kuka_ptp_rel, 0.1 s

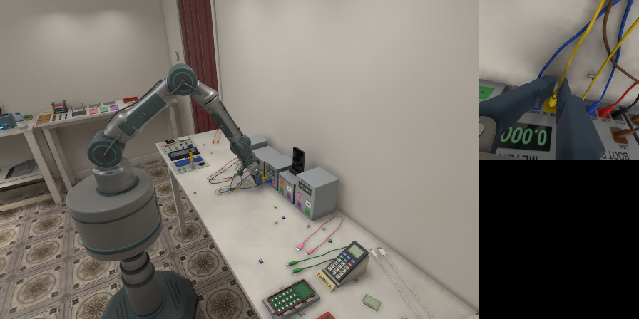R joints 16 49 103 48 11 -58, 652 -138 28, 38 5 -92, 5 100 7, 9. Torso joints 224. Base. Camera 33 -1132 776, 41 78 -47, 87 -49 -5

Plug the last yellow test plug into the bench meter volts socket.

PTP_REL {A1 -0.08, A2 0.26, A3 -0.74, A4 -1.73, A5 0.31, A6 1.84}
GRIP(6.5)
